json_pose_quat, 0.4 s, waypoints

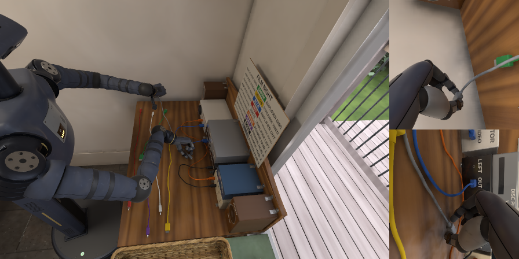R 617 -55 13, 24 -58 -78, 93 35 2, 9, tips 14 29 124, 15 64 125, 6 44 75, -10 40 67, -22 39 59. L 561 394 85, -8 62 -78, -99 -16 -3, 1, tips 15 -35 124, 16 -58 126, 7 -45 63, -10 -43 56, -22 -42 51. Base. Camera 362 -593 870, 30 60 -74, 93 -36 9
{"right": {"position": [0.617, -0.055, 0.013], "rotation": [0.281, 0.539, 0.774, -0.180], "gripper": 0.009, "thumb": [0.014, 0.029, 0.124], "index": [0.015, 0.064, 0.125], "middle": [0.006, 0.044, 0.075], "ring": [-0.010, 0.040, 0.067], "little": [-0.022, 0.039, 0.059]}, "left": {"position": [0.561, 0.394, 0.085], "rotation": [0.227, -0.722, 0.607, 0.245], "gripper": 0.001, "thumb": [0.015, -0.035, 0.124], "index": [0.016, -0.058, 0.126], "middle": [0.007, -0.045, 0.063], "ring": [-0.010, -0.043, 0.056], "little": [-0.022, -0.042, 0.051]}, "base": [0.000, 0.000, 0.000]}

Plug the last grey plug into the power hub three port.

{"right": {"position": [0.617, -0.058, 0.011], "rotation": [0.280, 0.539, 0.773, -0.180], "gripper": 0.000, "thumb": [0.015, 0.034, 0.124], "index": [0.016, 0.057, 0.126], "little": [-0.021, 0.039, 0.059]}, "left": {"position": [0.562, 0.394, 0.085], "gripper": 0.000, "thumb": [0.017, -0.048, 0.120], "index": [0.018, -0.044, 0.121], "ring": [-0.010, -0.043, 0.055], "little": [-0.021, -0.041, 0.051]}}
